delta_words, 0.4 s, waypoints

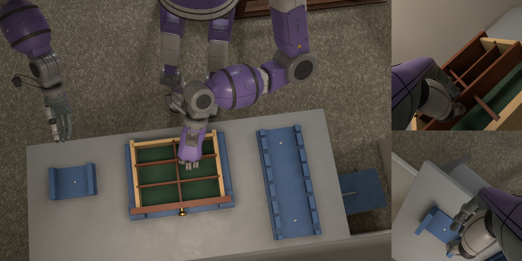R -415 1082 224, 11 20 -97, -12 97 19, 16, tips 15 31 125, 22 62 125, 4 62 125, -12 63 122. L -31 1091 165, -3 98 -19, 14 19 97, 0, tips 16 -42 124, 21 -59 127, 3 -55 125, -13 -51 121. Base. Camera 1193, 0 98 22, 100 0 0

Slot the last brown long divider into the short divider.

R right 0 open 1t500500500i500500500m500500500r500500500 L down 1 near 1 tipaway 2 tipleft 1 close 1t498481491i499511497m501506497r501504499 B500500500
